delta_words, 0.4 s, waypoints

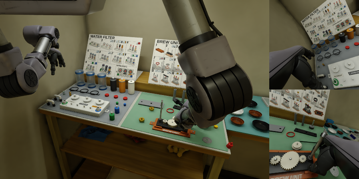R 255 528 644, -19 96 18, 72 2 69, 19, tips 15 23 124, 23 70 125, 5 43 72, -11 40 64, -27 38 58. L -408 333 862, 0 100 0, -3 0 -100, 96, tips 15 12 123, 26 -105 124, 5 -106 125, -16 -106 122, -40 -102 103. Base. Camera 569, 0 47 88, 100 -1 0

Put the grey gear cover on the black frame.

R up 10 open 1t500500500i500500500m500501502r500500502l500500500 L right 0 B500500500
